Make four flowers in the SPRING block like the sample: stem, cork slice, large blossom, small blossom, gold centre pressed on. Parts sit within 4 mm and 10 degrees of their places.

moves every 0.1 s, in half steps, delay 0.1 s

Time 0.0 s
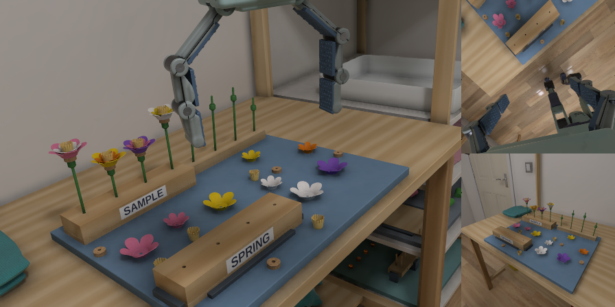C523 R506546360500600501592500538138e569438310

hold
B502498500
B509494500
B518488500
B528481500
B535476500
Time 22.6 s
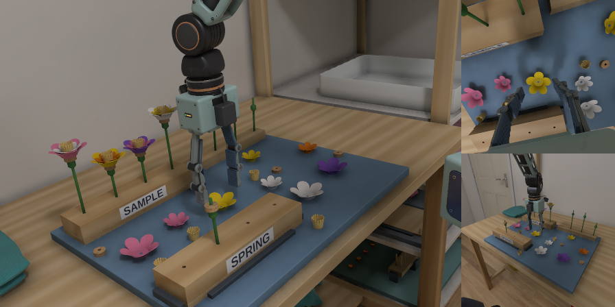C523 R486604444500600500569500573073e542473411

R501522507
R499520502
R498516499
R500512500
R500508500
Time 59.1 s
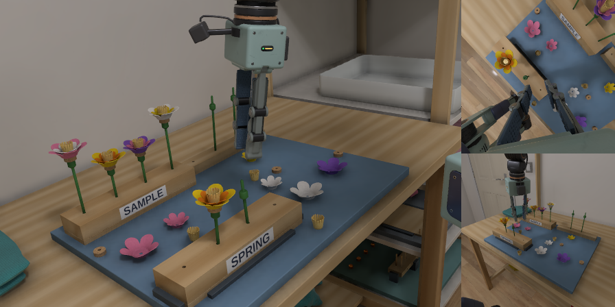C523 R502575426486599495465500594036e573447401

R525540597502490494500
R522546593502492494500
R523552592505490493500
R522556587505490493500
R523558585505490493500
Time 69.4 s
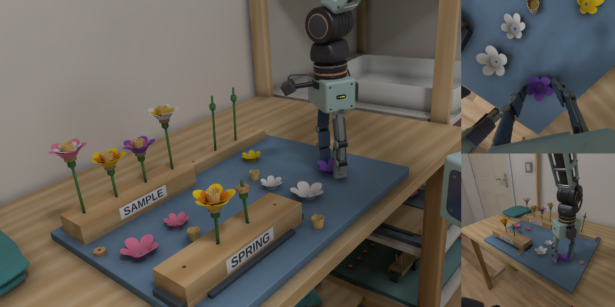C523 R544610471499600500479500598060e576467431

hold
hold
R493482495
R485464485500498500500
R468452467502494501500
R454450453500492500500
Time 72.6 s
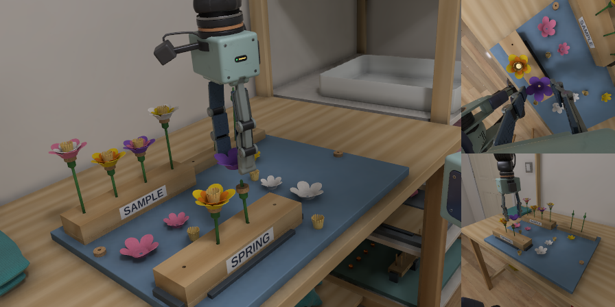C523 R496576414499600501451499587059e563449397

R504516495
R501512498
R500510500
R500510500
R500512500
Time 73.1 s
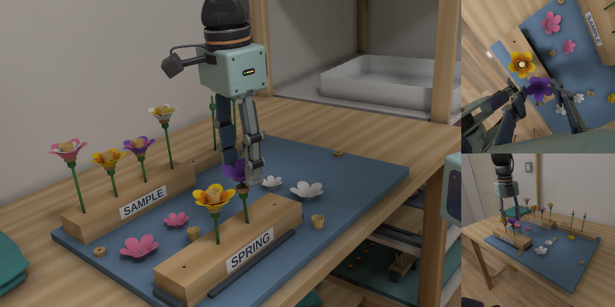C523 R498580412499600501451499587059e561449397

R502512501
R502510501
R500508500
R500504500
hold
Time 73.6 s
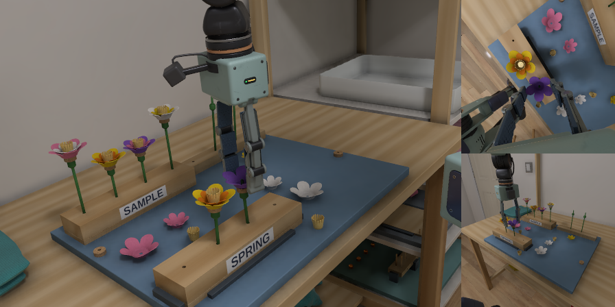C523 R498583412499600501451499587059e560451398

hold
hold
R500500500500500500509
hold
hold
hold
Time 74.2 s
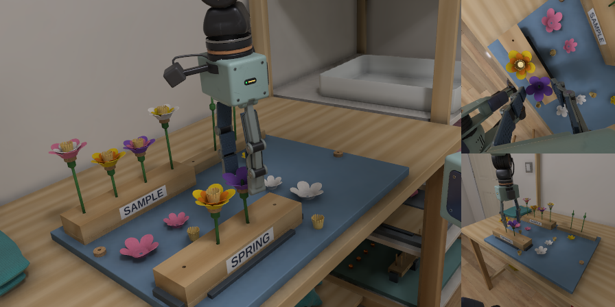C523 R498583412499600501451499587068e560451398

hold
hold
R498484499
R495468502
R478462512
R460466524501498498500
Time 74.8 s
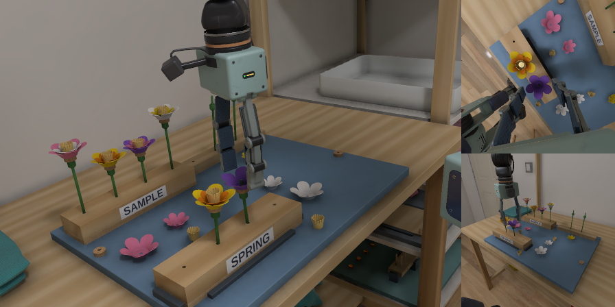C523 R498579412499600501451499587068e562449397

R440474536502498496500
R425480545502498496500
R420496547
R420512547501498498500
R429534540503498497500
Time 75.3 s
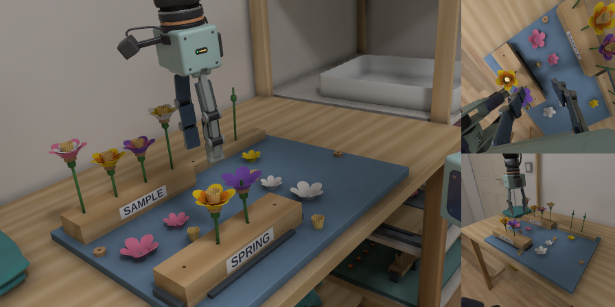C523 R481573422502600502450500586068e553457402

R442556535
R457576526503498499500
R468586519503498499500
R480588511503498499500
R489582506503498499500
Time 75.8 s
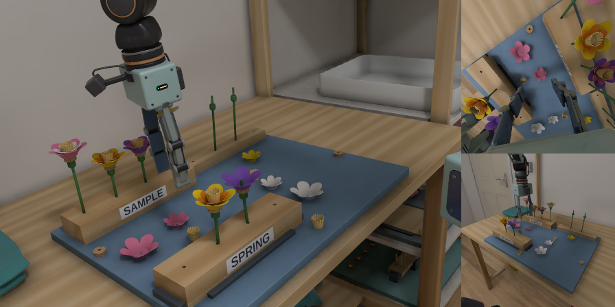C523 R467589431506600503448500586068e537475408

R497564503
R498544499502500501500
R500522500
hold
hold
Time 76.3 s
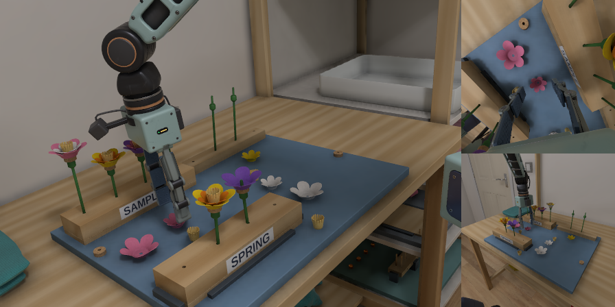C523 R466604431507600504448500585068e532485410

R502500501
hold
hold
R500500500500500500490
hold
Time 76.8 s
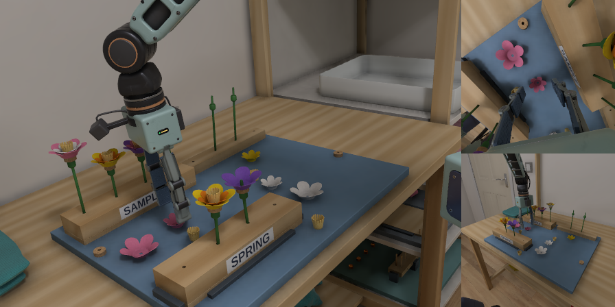C523 R466605432506600504448499585068e532485410

hold
hold
R500504500
R502514501501500498500
R502520501
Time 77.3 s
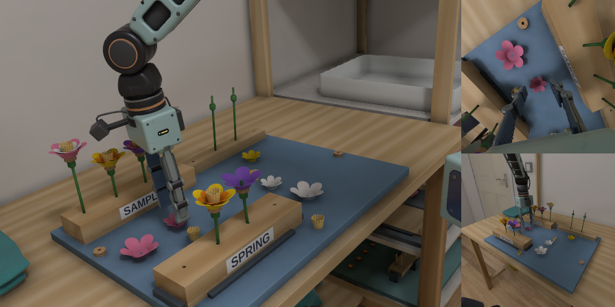C523 R466605432506600505448499585058e532485410

R500518500
R500510500
hold
hold
hold
R500500500500500500488
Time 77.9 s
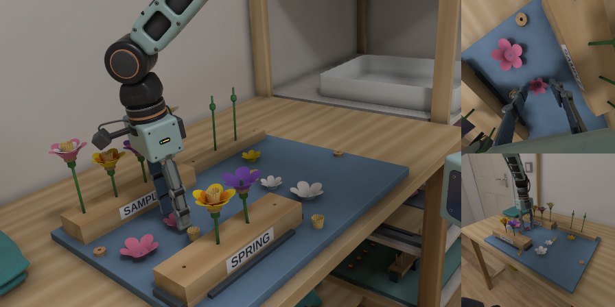C523 R466609432507600505448500585058e531487410

hold
hold
hold
hold
hold
hold
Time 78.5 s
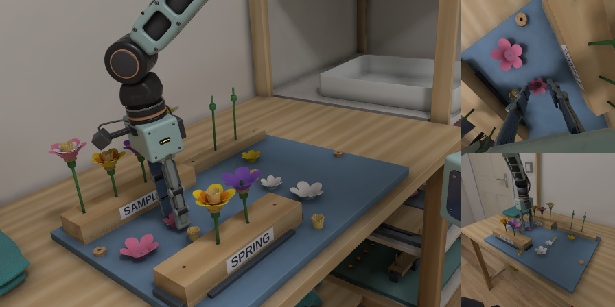C523 R466609432507600505448500585046e531487410

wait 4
R501478498500498500500
R503454497500496500500
R512430492500492500500
R521418485500488500500
R534414475500486500500
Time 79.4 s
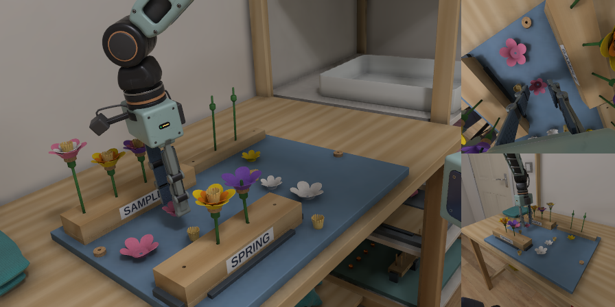C523 R467600431507600505445499584046e534481409

R544416466498484499500
R554422459499484497500
R559430457501484498500
R562444454501484498500
R560460455499486497500
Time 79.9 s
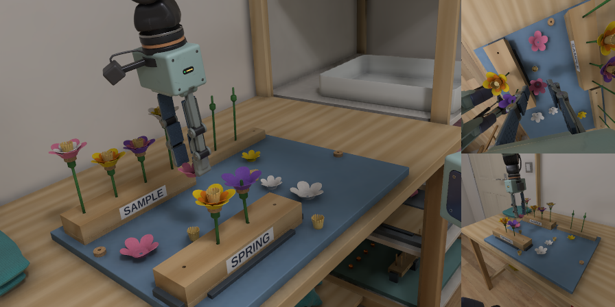C523 R479578422505600507433499574046e549460402

R547486465499490497500
R531504476498494499500
R516508487
hold
hold
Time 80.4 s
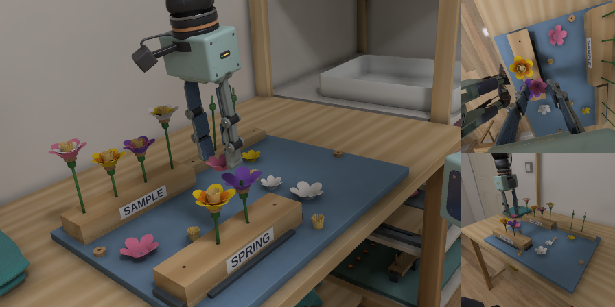C523 R490573413505600507427499569046e557452397

hold
hold
R518506499
R536510497
R538512498
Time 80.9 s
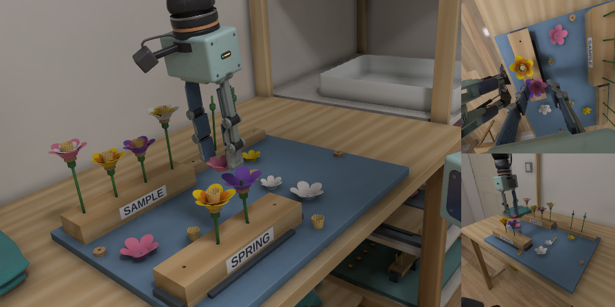C523 R491574413505600506427499569046e558451397

R527516498
R513516499
R504512500
R500510500
R500512500
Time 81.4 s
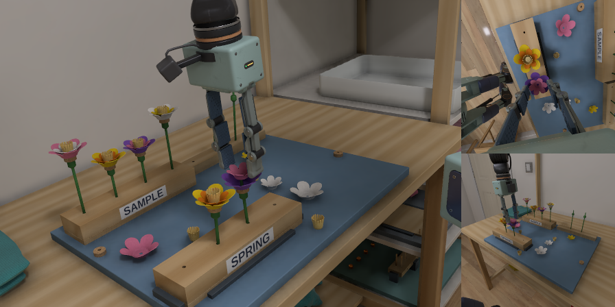C523 R497578413505600506427499569046e560450397

hold
hold
R498500499
hold
hold
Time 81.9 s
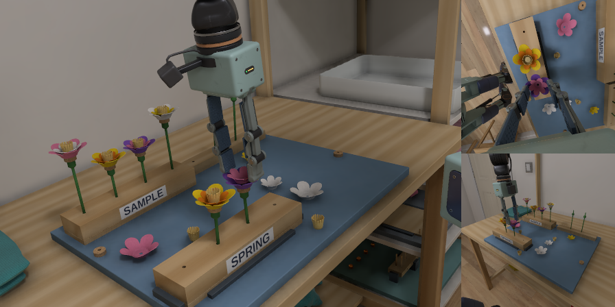C523 R497579413505600506427499569046e559451397

hold
R500500500500500500509
hold
hold
hold
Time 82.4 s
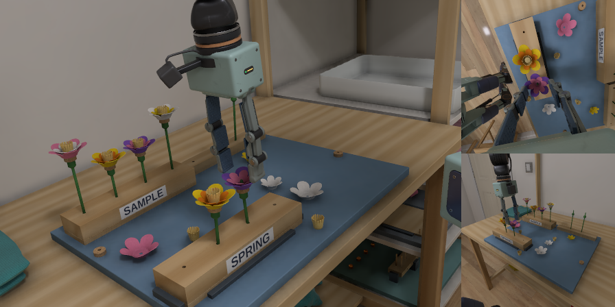C523 R497579413505600506427499569055e559451397

hold
hold
R503488508500502500500
R512478518500506500500
R526482537497518501500
R542494550497528503500
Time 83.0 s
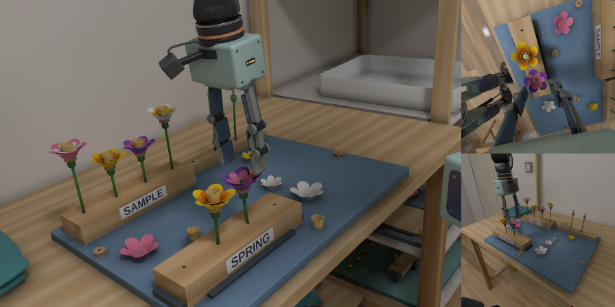C523 R499576415505600506430499571055e561450397

R556508547497534503500
R566520534497536503500
R569532517498538504500
R566544501499538502500
R557552487499536502500
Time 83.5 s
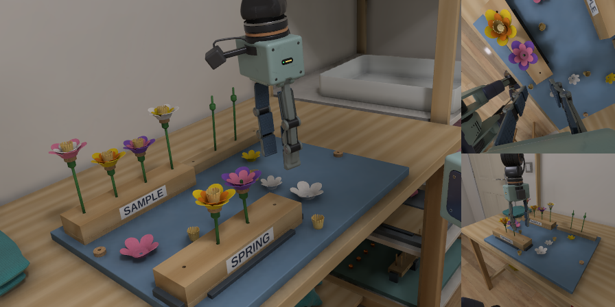C523 R516581424503600502457500590055e569447399

R548560483498536504500
R537566483498536504500
R528570485498534504500
R517562490499530502500
R509546495501522503500
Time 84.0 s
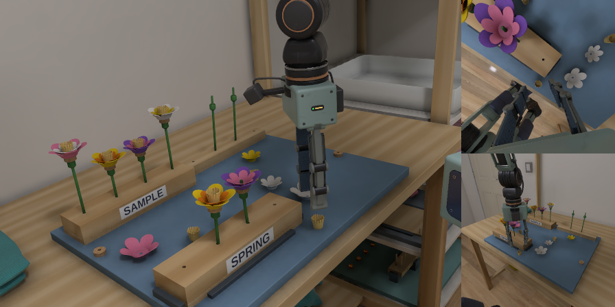C523 R526599420500600499489501599055e565450402

R503526499502512501500
hold
R500500500500500500500
hold
R500500500500500500481
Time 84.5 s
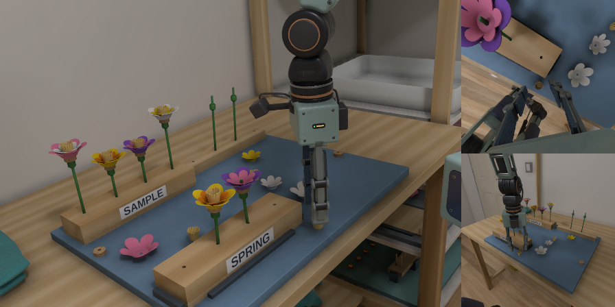C523 R527604420500600500497500600055e560453404

R502508501
R506516502500498500500
R506518502
R502514501
R500508500
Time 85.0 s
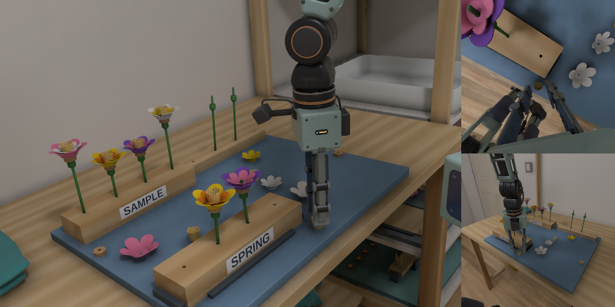C523 R528607420500600500496500600036e559455405

hold
hold
R500500500500500500482
hold
hold
hold
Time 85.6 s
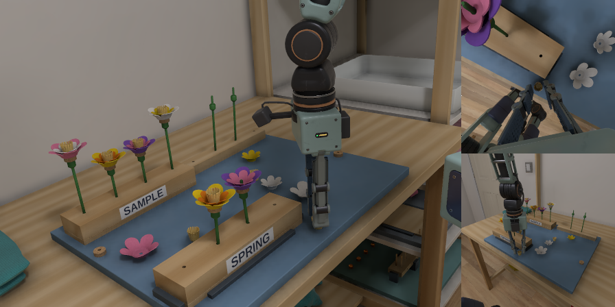C523 R528607420500600500496500600022e558455406

R500496500
R500478500500496500500
R498456499500490500497
R499432497498480499497
R494416498498470499497
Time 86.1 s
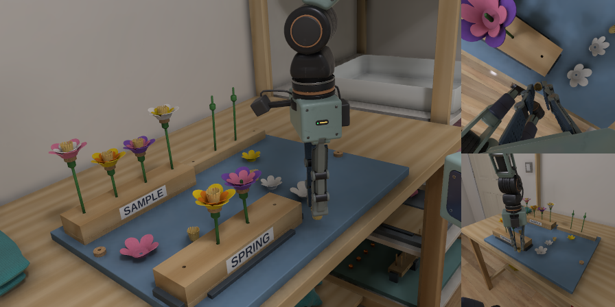C523 R528601420500600500491500600020e562452404

R489410495498464499497
R482414491498464499500
R469418487496462498500
R456426482496462498500
R439446475498464499500
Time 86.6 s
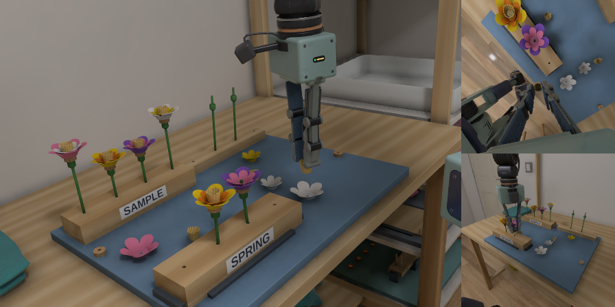C523 R521575417500600499456501590020e577442394

R426470469498464499500
R418492468498464499500
R418504468498466499500
R433506473498472499500
R452504480500480500500
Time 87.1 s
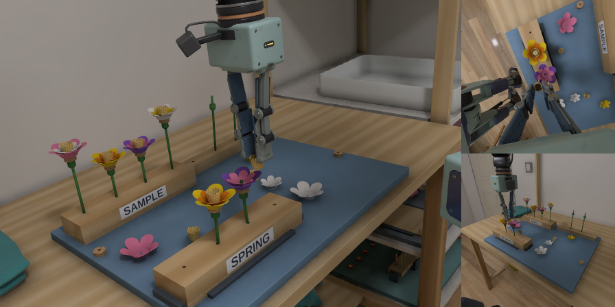C523 R502572410502600498432503573020e569446396

R476502490499488502500
hold
hold
R500500500
R499500502
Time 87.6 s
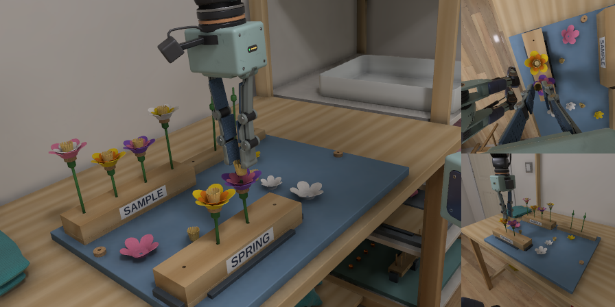C523 R498572408502600498427503568020e565448398

R499504513
R499508523
R497514523
R498516516
R501514509
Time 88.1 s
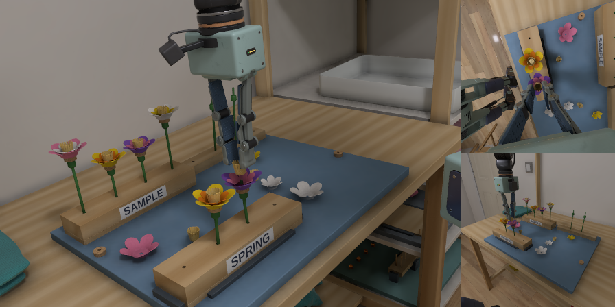C523 R497575412502600497427503568020e564449400

R500510504
R500510500
R500512500
R500512500
R500510500
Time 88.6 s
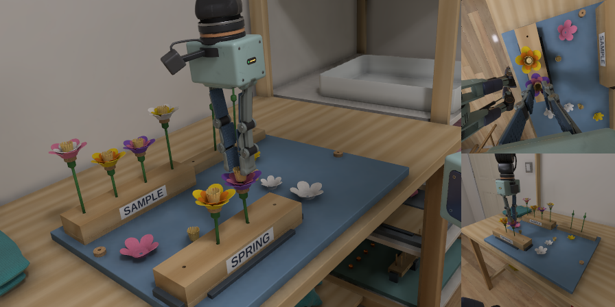C523 R497578413502600497427503568021e563451402

hold
hold
hold
R503502499500500500504
R504506500
R502510501
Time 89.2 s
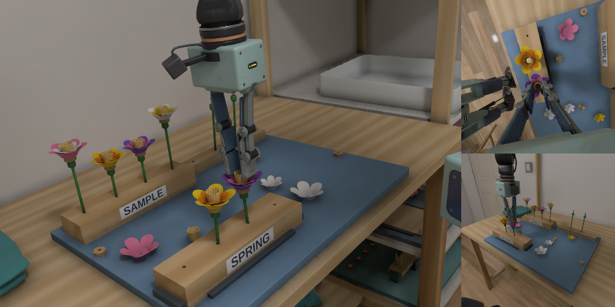C523 R498579413502600498427503568020e562451402

R500514500
R500516500
R502518501
hold
R503512499
